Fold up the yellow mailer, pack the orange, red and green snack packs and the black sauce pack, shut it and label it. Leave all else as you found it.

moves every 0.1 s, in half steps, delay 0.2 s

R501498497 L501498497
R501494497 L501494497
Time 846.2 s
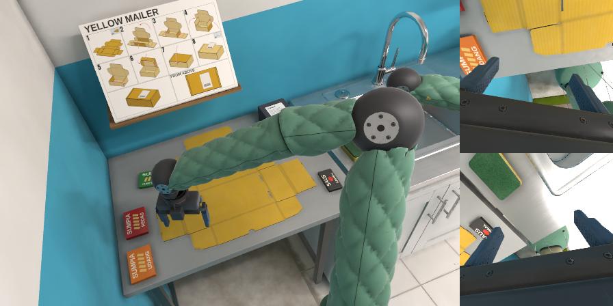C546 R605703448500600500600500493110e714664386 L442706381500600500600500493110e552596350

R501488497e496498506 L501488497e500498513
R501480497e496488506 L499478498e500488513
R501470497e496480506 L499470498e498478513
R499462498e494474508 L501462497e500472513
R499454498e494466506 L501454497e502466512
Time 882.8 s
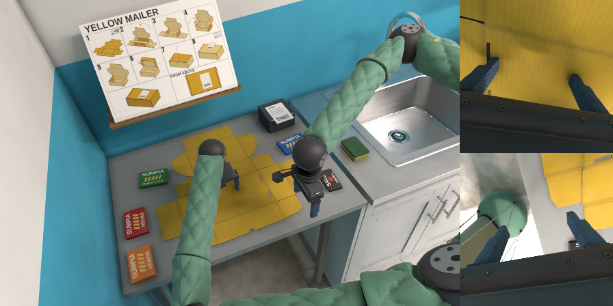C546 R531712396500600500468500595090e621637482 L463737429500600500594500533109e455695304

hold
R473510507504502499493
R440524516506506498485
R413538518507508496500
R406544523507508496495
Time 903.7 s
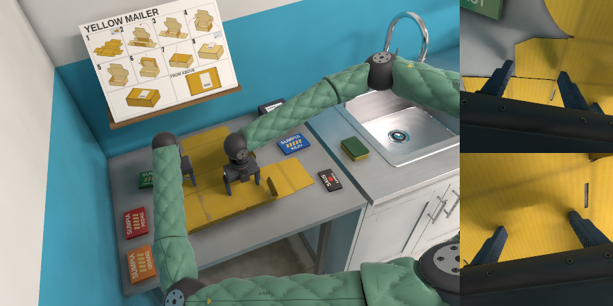C546 R483737433500600500594500534097e601651469 L429734437507600497596494526070e454689315

L509506501502498499500
L516498503507498502500
L516498505511500503500
L511496503516498503500
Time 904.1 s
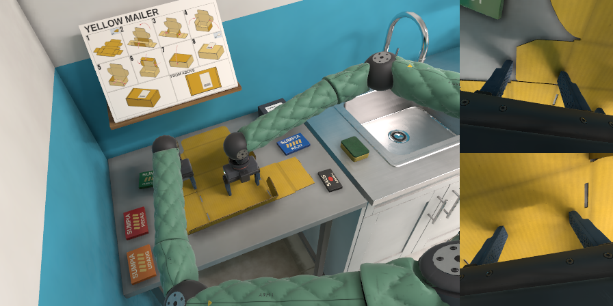C546 R483737433500600500594500534097e601651469 L429737436507600497596494527071e454690315

L509494503520496504500
L509494503525496504500
L509492503527496506500
L506490506527486504500
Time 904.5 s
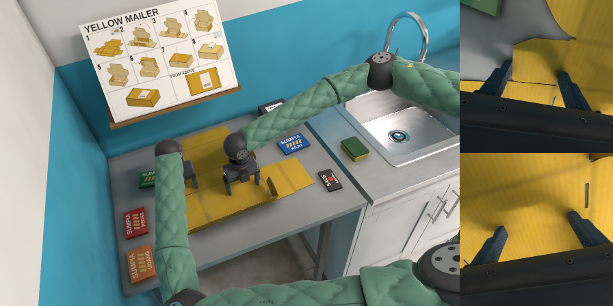C546 R483737433500600500594500534097e601650469 L430737437503600507596495529072e454692309

L505486509523476499500
L509474509515480489500
L513460508508492478500
L524446509501500472500
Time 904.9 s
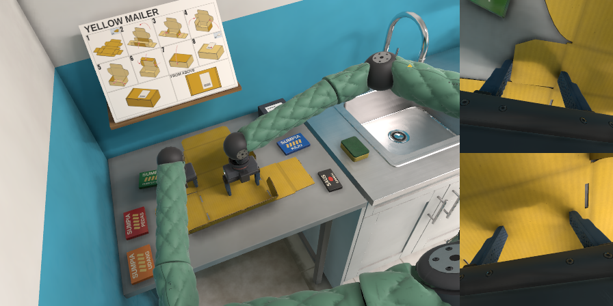C546 R483737434500600500594500534097e601651469 L429736438498597525593493537072e454693300

L531446511496502474500
L528462509496502482500
L515484506
hold
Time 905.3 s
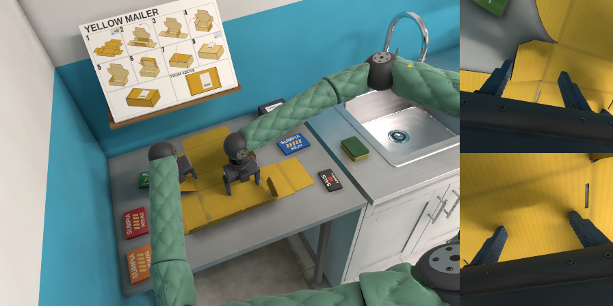C546 R483737433500600500594500534097e601651469 L431728438509596527590480539072e454692302

L502496499
L506494500499502498500
L523480505495508491500e501496534
L540468512492514484500e501494548
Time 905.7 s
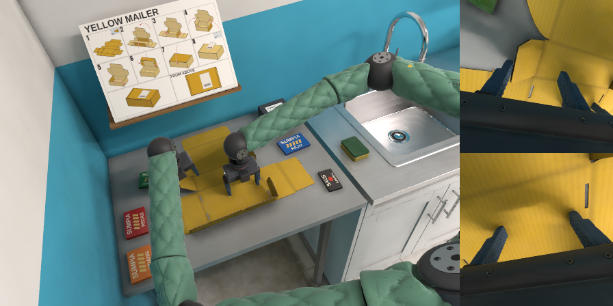C546 R483737434500600500594500534098e601651469 L434725440515596526589476539071e454692303

L552468516496512482500
L557480519501504485500
L561492518505500484500
L559500518507500483500
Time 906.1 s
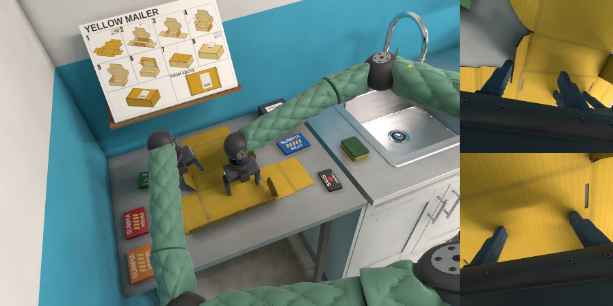C546 R483737434500600500594500534098e601651469 L440721442525595521589469534071e454691308

L552510516505500484500
L544518517506500485500
L536526513506500485500
L528532509506500485500
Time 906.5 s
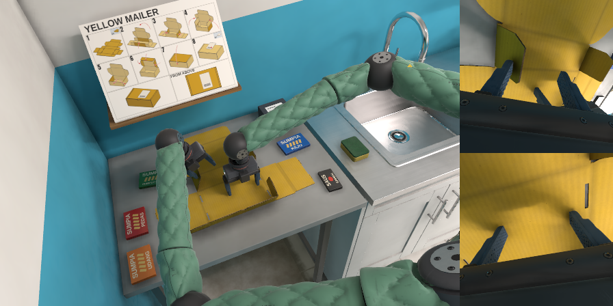C546 R483737434500600500594500534097e601651469 L451721445535590524585458532071e456695310

L523532507
L516530505
L509516503
hold
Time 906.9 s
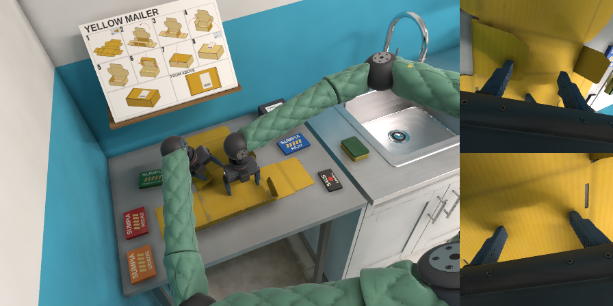C546 R483737433500600500594500534097e600651469 L457727448543586527581450531070e458701310

hold
L478464491493500517500
L452430482487500536500
L430410473483500550500
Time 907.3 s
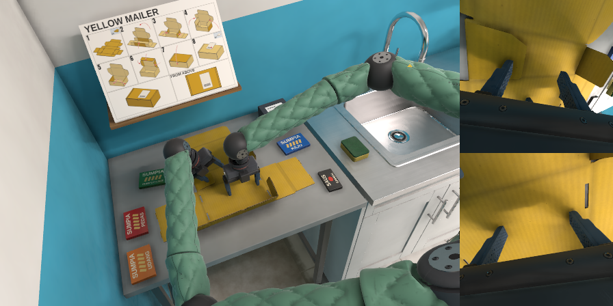C546 R483737433500600500594500534097e600651469 L458730448543586527581450531070e459702310

L432426462481504551500
L464448436487528538500
L502472413495556523500e483464444
L522482389498580513500e485466417
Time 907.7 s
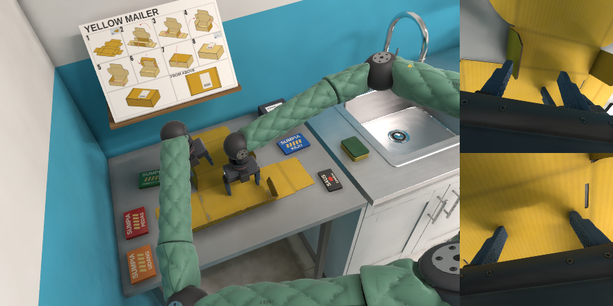C546 R483737434500600500594500534098e600651469 L448718444520596519591475534070e453689311

L525482378497590509500e488464407
L521484368497594509500e493462397
L519488361497594509508e497454385
L514494358497588509500e504446379
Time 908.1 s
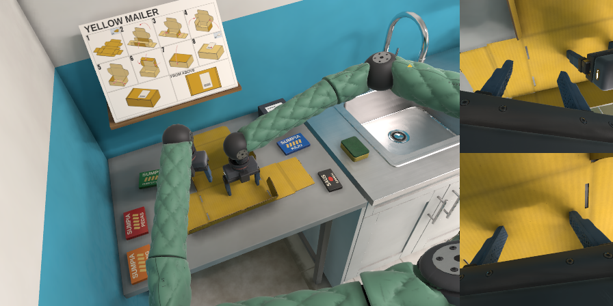C546 R483737433500600500594500534097e601651469 L448711422509599509599493486070e450681294

L510500353497582509516
L507506356496574508500
L505510357496572508504
L502508387497556505500
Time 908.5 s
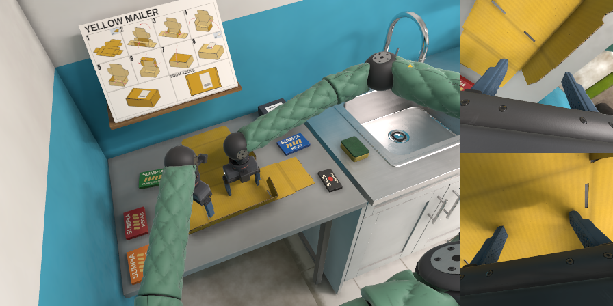C546 R483737433500600500594500534097e601651469 L450710394504600503572499431086e451669267

L501504422499540503500
L501502460498522501500
hold
L502498499
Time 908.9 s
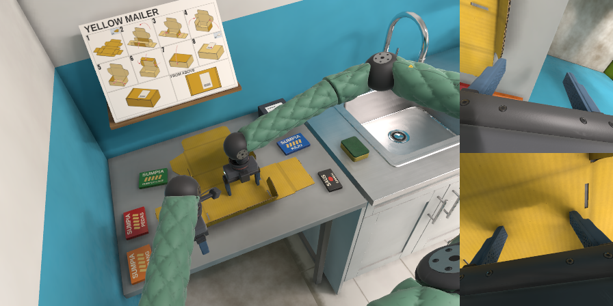C546 R483737433500600501594500534098e601651469 L451712370500600500538500408090e456653244

hold
L502504499
L502548499
L498586507
